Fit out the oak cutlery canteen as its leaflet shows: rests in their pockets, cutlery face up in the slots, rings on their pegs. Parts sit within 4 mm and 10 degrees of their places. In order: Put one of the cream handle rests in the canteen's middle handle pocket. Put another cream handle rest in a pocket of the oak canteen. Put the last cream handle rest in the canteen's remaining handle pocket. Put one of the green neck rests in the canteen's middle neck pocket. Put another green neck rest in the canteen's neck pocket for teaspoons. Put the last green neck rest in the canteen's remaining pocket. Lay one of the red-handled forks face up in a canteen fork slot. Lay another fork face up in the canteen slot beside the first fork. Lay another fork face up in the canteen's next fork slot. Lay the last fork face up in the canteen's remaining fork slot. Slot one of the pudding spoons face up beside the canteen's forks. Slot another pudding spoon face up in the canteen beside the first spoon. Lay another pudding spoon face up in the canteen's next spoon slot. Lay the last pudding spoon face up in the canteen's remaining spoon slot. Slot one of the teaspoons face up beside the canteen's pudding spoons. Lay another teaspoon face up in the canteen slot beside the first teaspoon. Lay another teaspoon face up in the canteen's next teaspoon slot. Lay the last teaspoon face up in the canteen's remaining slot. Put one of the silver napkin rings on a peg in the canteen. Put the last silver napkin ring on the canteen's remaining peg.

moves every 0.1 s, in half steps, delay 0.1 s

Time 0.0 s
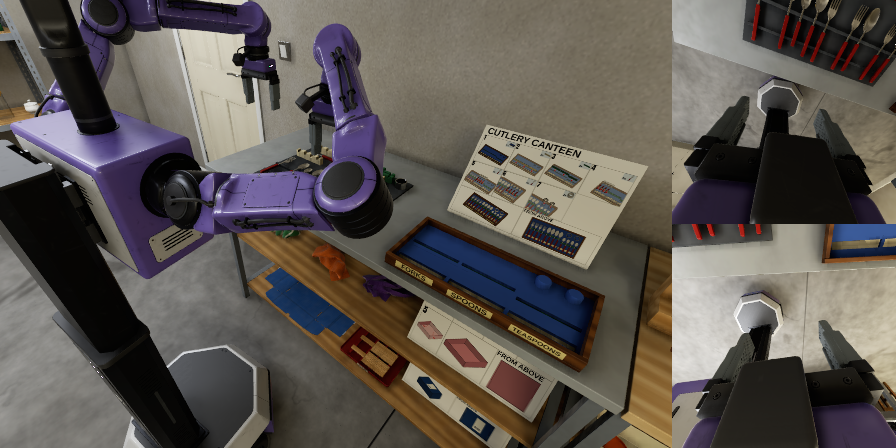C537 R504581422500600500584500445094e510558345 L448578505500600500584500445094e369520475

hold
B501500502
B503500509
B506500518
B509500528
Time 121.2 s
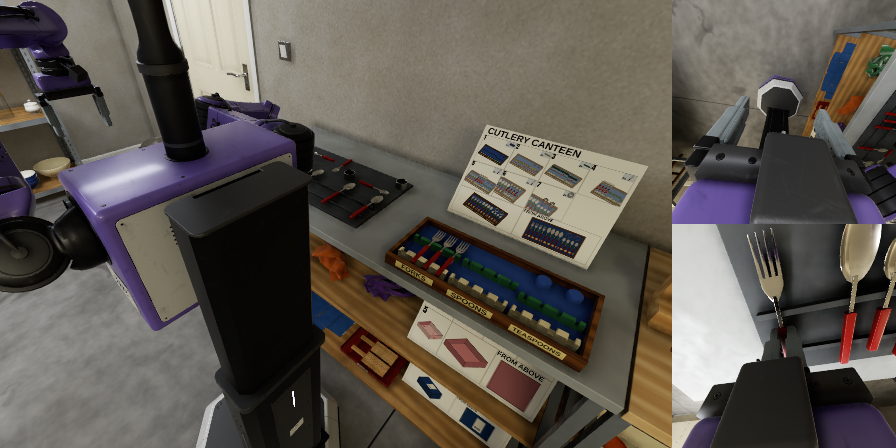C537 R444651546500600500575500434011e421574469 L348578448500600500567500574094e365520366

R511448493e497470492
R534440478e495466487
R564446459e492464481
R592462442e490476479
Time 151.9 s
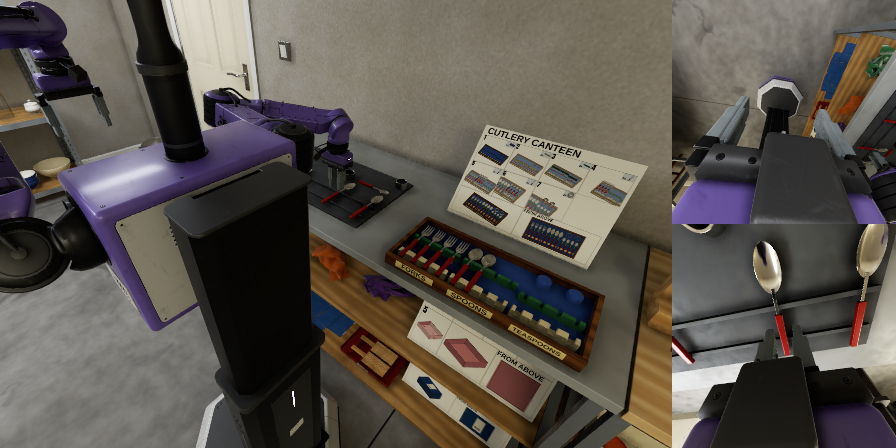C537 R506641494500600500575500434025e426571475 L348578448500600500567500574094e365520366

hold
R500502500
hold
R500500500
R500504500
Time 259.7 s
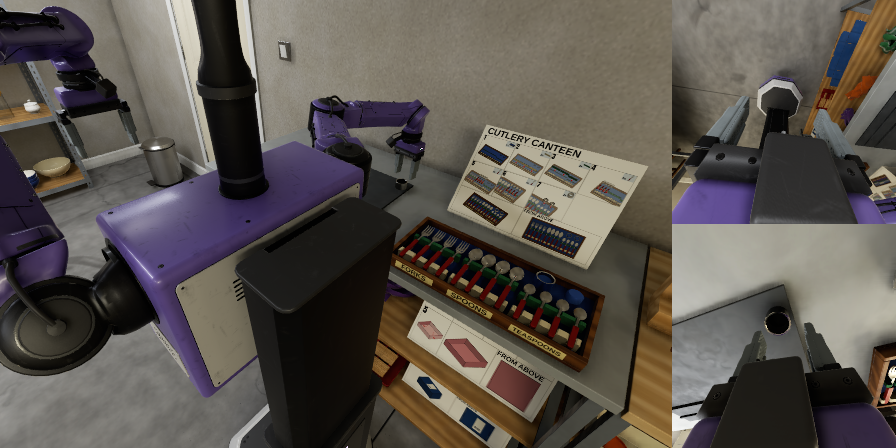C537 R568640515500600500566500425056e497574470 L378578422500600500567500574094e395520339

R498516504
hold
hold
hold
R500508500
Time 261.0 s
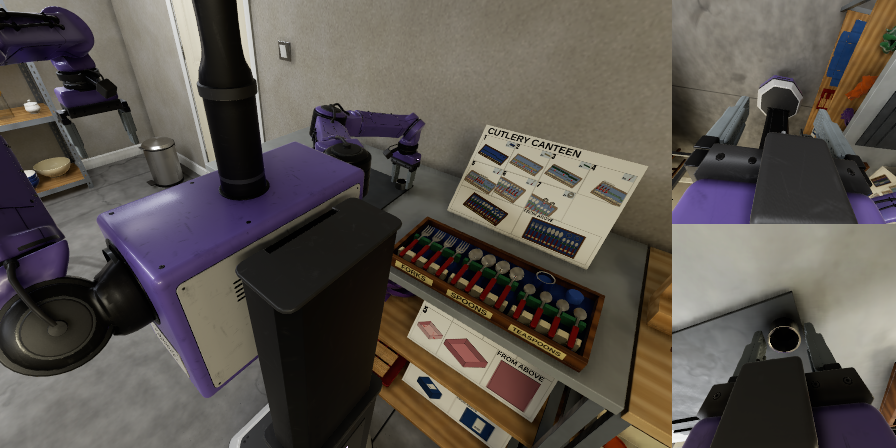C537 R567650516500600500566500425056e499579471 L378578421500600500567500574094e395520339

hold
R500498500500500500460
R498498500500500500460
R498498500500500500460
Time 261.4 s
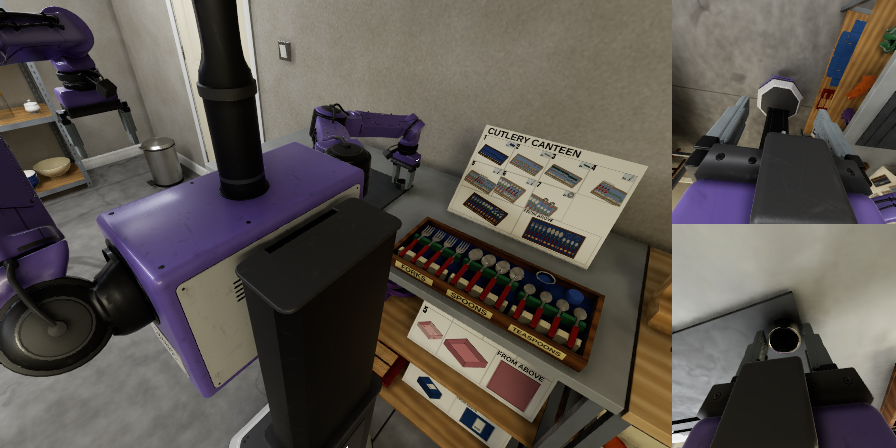C537 R567650516500600500566500425043e499579471 L378578421500600500567500574094e395520339

R500500498500500500490
R500500498500500500490
R500500498500500500490
R500498500
R500488500
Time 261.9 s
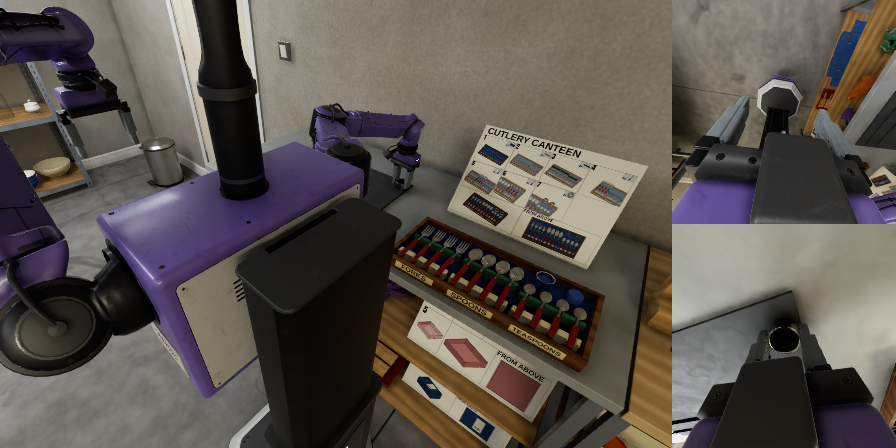C537 R567650516500600500566500425043e499579471 L378578421500600500567500574094e395520339

R500478500e498496500
R500458500
R502446496
R514436476
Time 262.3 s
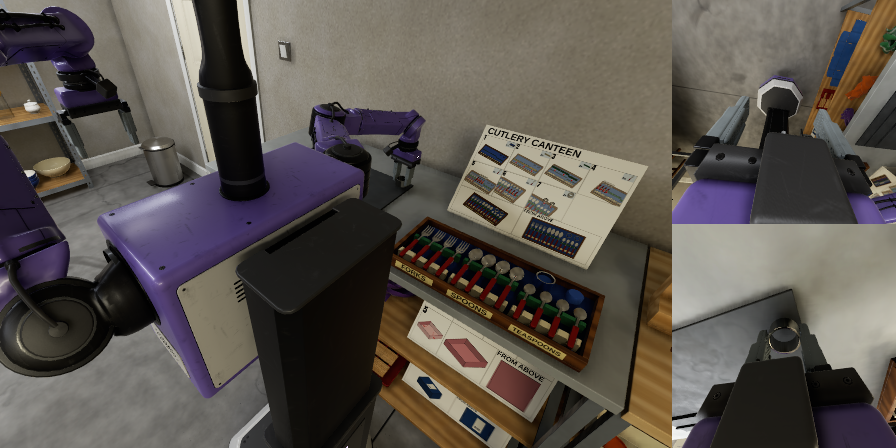C537 R567646516500600500566500425043e498578471 L378578421500600500567500574094e395520339

R531440450e498470498
R550454420e504480500
R564472401e514496502
R570488388e523502504
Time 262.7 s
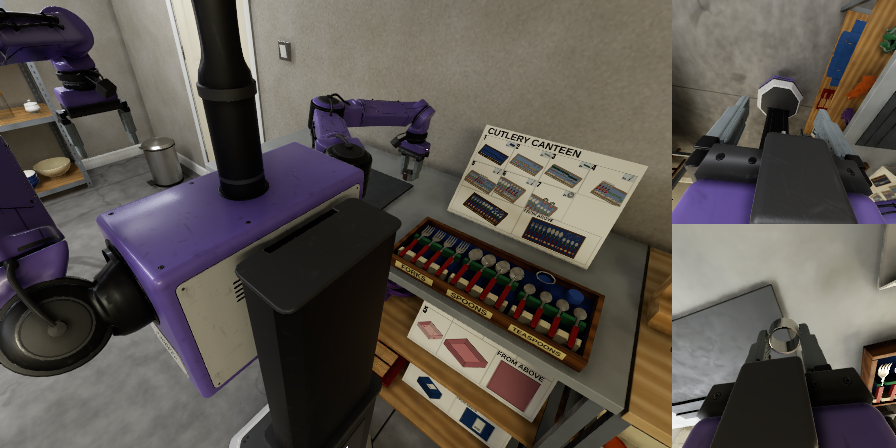C537 R573637507500600501566501425043e498572470 L378578421500600500567500574094e395520339

R572496384e531508505
R572498384e537504504
R574500383e551508505
R572500384e559510504
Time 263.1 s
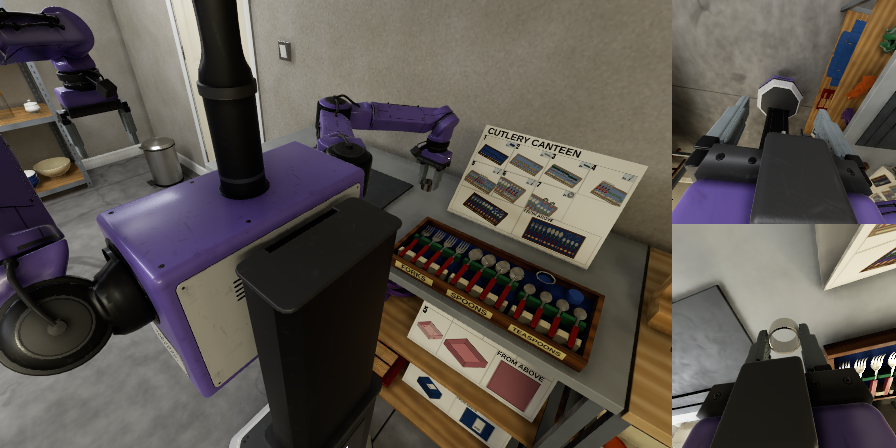C537 R585636488500600501566501425043e502573471 L378578421500600500567500574094e395520339

R574500383e562510501
R572500384e568510499
R572500386e576512496
R572498384
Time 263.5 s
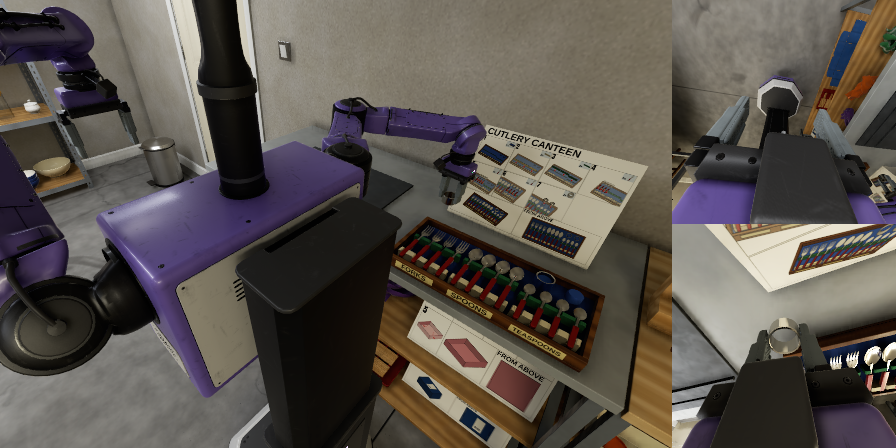C537 R598636468500600501566501425043e513574471 L378578421500600500567500574094e395520339

R572498384
R574500383
R574500385
R574498385e595508468
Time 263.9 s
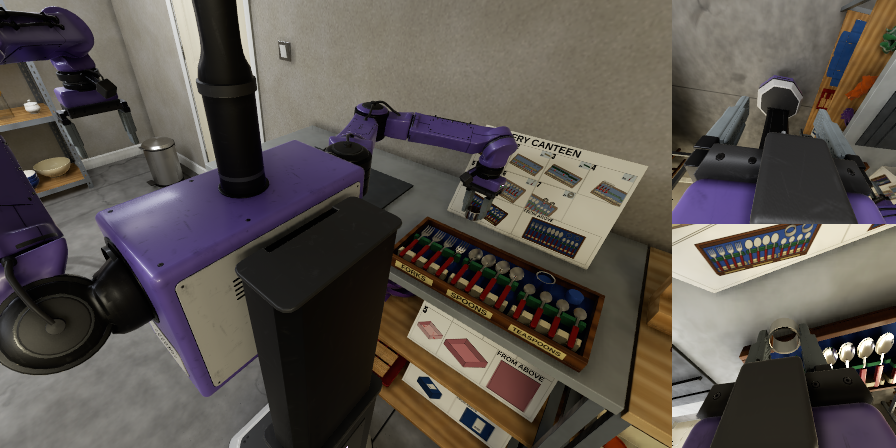C537 R610636448499600501566501425043e528575469 L378578421500600500567500574094e395519339

R572498384e596510460
R572498384e595510452
R572498384
R572500384
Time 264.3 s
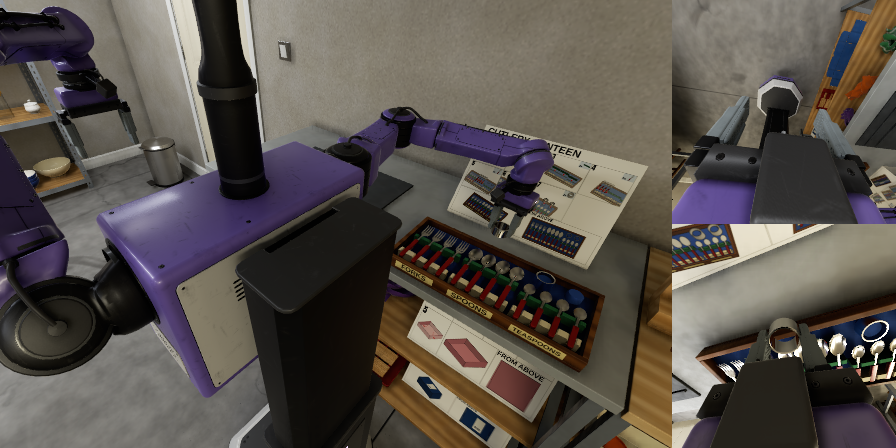C537 R622636430499600500566501425043e545577462 L378578421500600500567500574094e395520339

R574500383
R574500385
R574500385
R572502386
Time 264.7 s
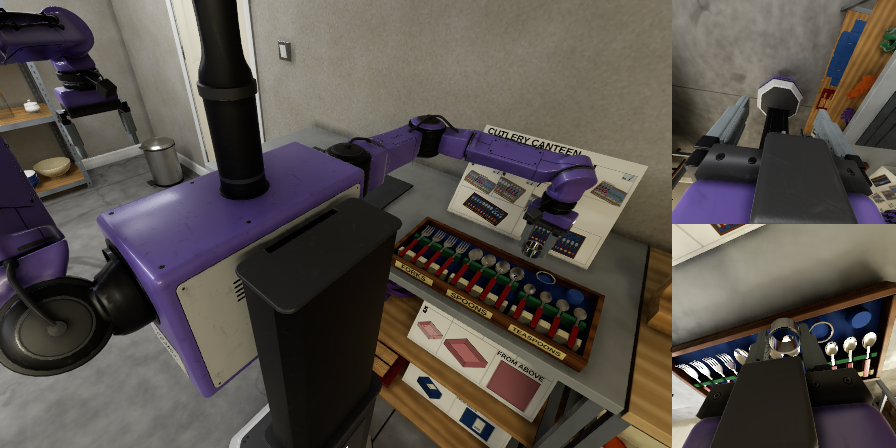C537 R636636408499600500566501425043e561577450 L378578421500600500567500574094e395520339

R570506386
R565512396
R557518411500498498500
R540522439
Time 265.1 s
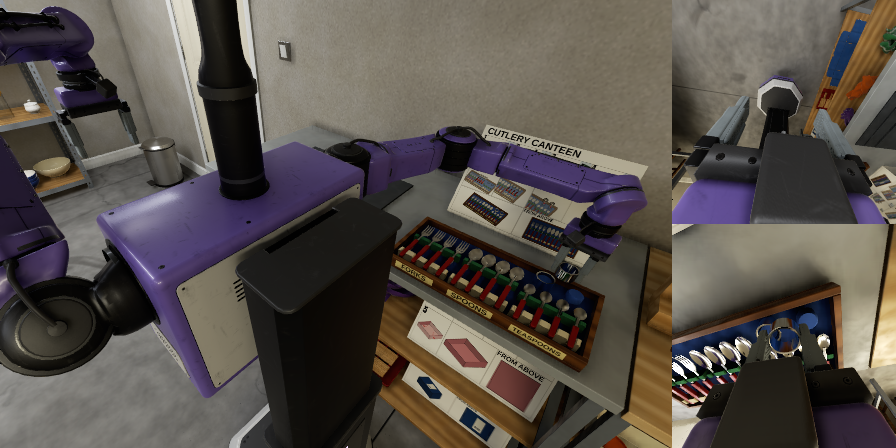C537 R648637389499600500566501425043e574577432 L378578421500600500567500574094e395520339

R524522465
R511516487
hold
hold
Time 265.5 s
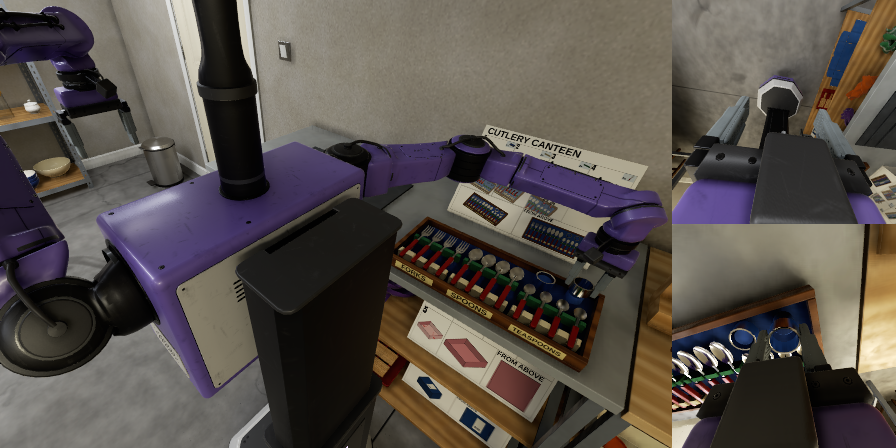C537 R652641382500600500567500426043e578578422 L378578421500600500567500574094e395520339

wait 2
R500504502
R500510502
R500518502
R500522500
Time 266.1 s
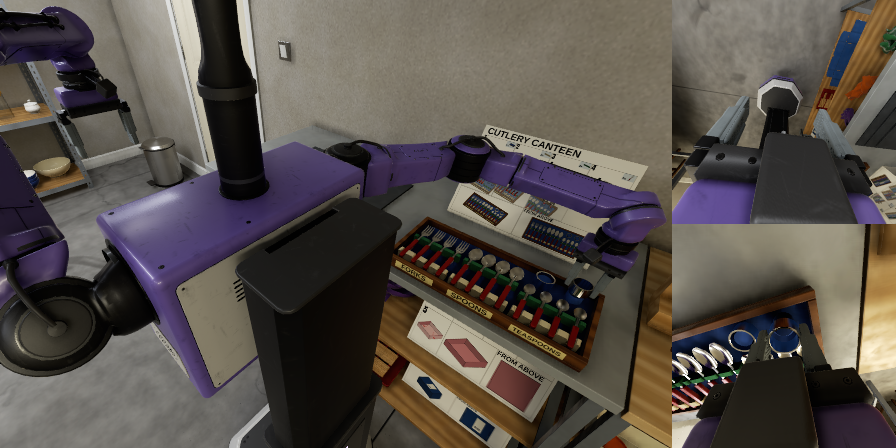C537 R652642382500600500567500426043e578579422 L378578421500600500567500574094e395520339

R500528500
R500530500
R500528500
R500520500
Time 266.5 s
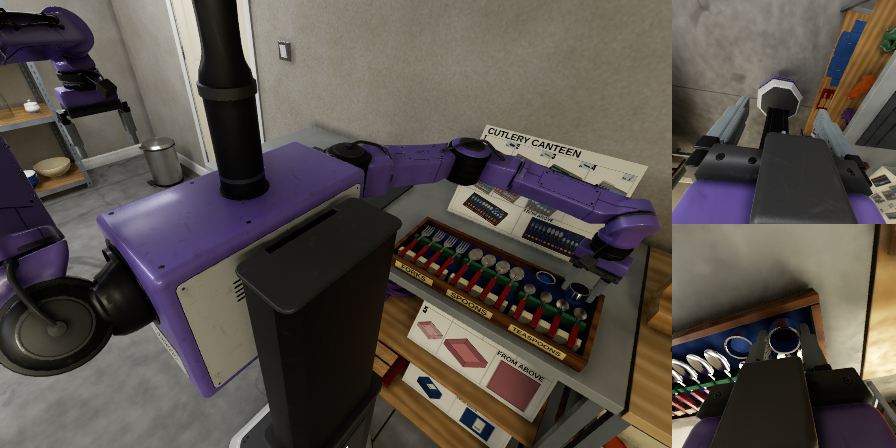C537 R652646383500600500567500426043e579580421 L378578421500600500567500574094e395520339

hold
hold
hold
hold
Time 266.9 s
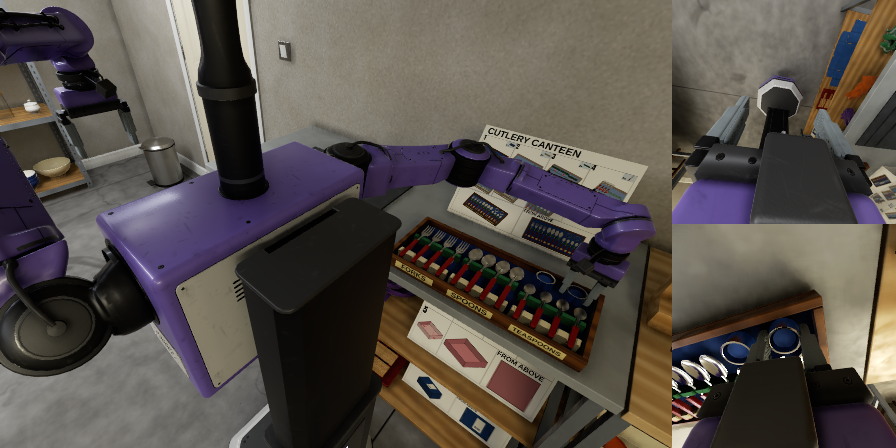C537 R652648383500600500567500426043e579581421 L378578421500600500567500574094e395520339

R500502500500500500518
hold
hold
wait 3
R500490498
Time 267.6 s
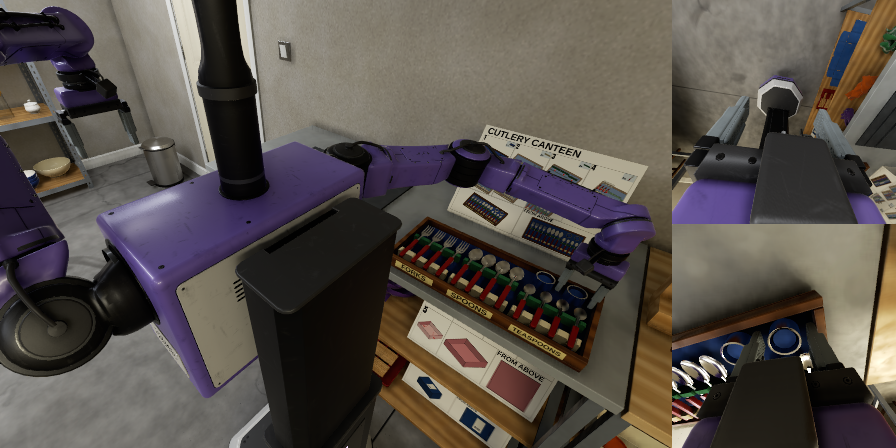C537 R652649383500600500567500426061e579581421 L378578421500600500567500574094e395520339

R500474498
R500456498
R500440500
R496420502
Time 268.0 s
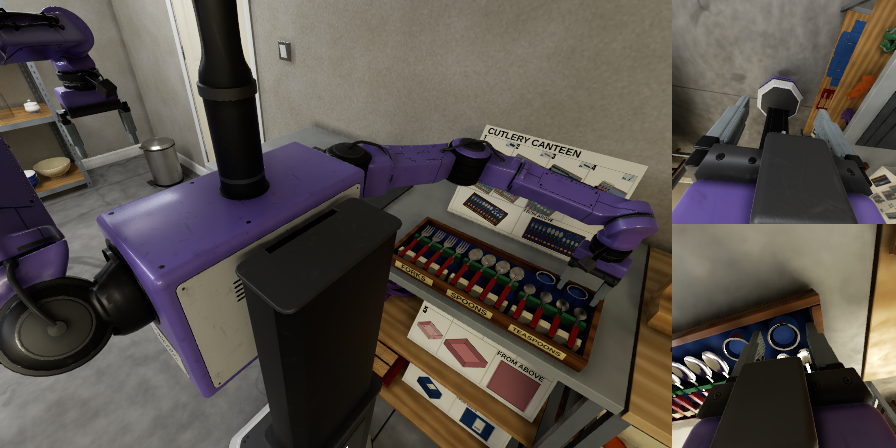C537 R652646382500600500567500426061e578580422 L378578421500600500567500574094e395520339

R489396509
R472386521e484470542
R451386533e471476563
R429410550
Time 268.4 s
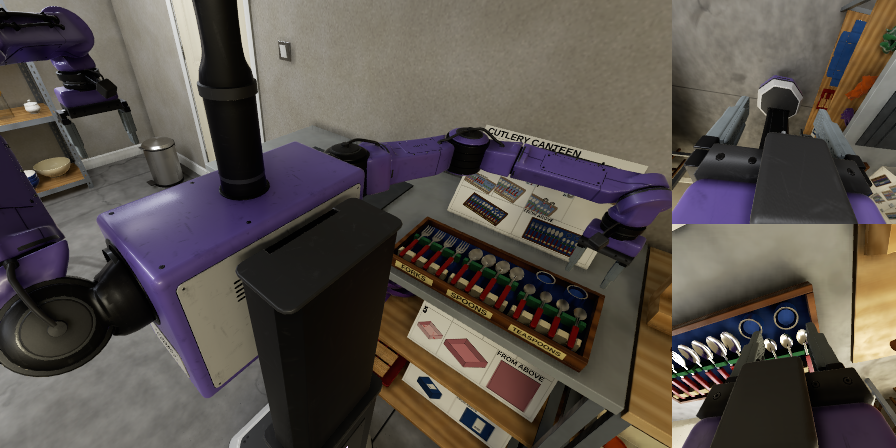C537 R650629384500600500567500426061e577574425 L378578421500600500567500574094e395520339

R410438562
R397468571
R389490576
R393504574
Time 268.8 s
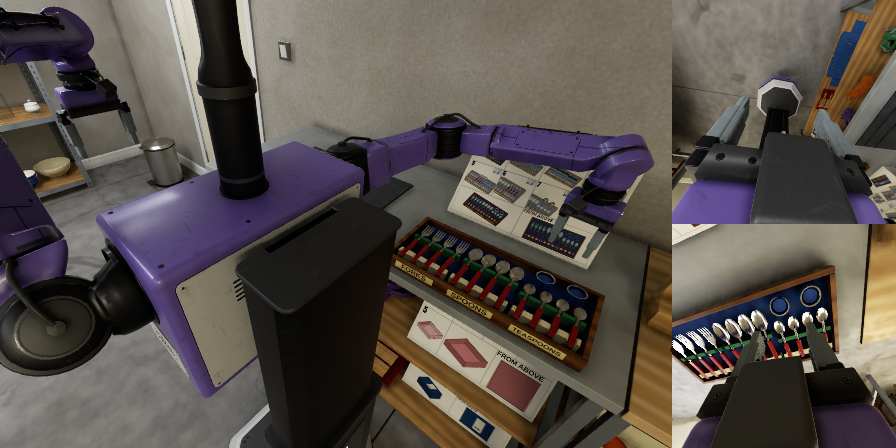C537 R639617392501600500567499426061e568573441 L378578421500600500567500574094e395520339

R405516567
R425522550
R451526531
R473522515
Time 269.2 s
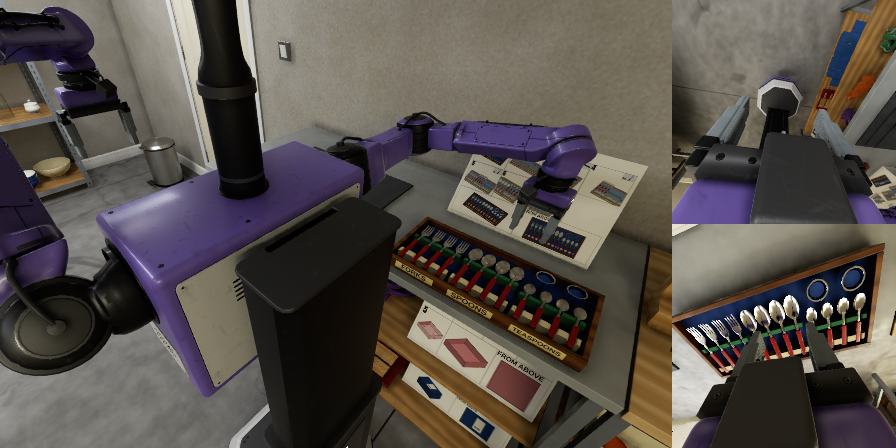C537 R620618405501600500567499426061e555579456 L378578421500600500567500574094e395520339

R490514505
hold
hold
hold
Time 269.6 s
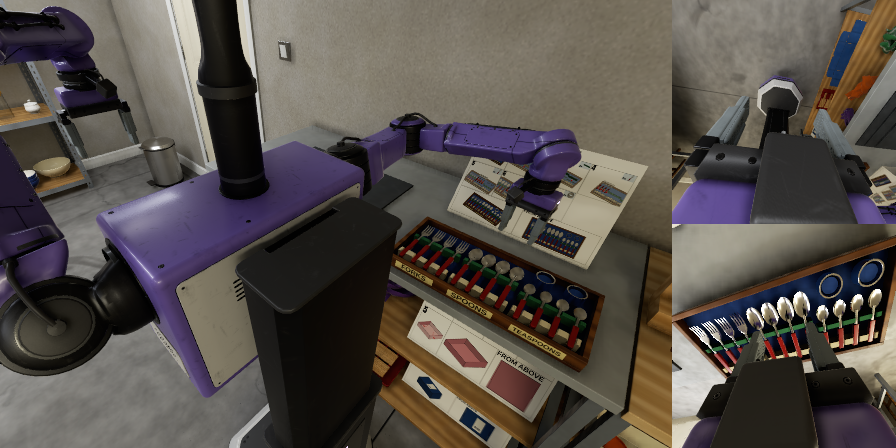C537 R617621407500600500567500426061e552580458 L378578421500600500567500574094e395520339

hold
R500500500
hold
hold
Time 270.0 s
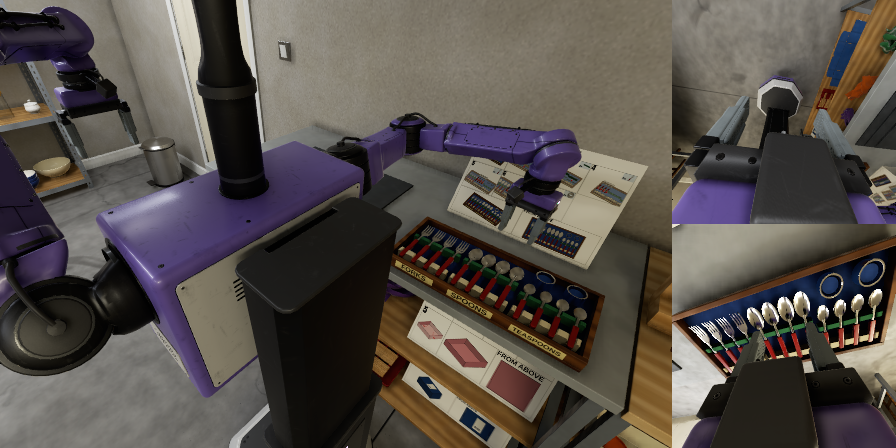C537 R617621407500600500567500426061e552580458 L378578421500600500567500574094e395520339

hold
hold
hold
hold
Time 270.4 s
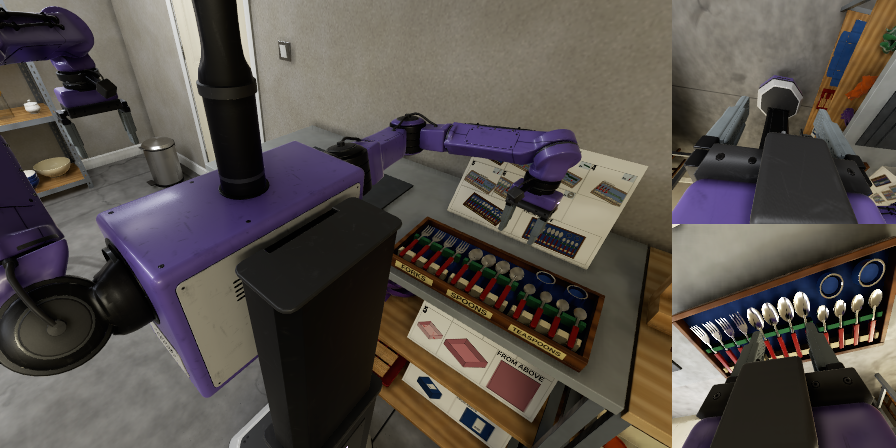C537 R617621407500600500567500426061e552580458 L378578421500600500567500574094e395520339

done
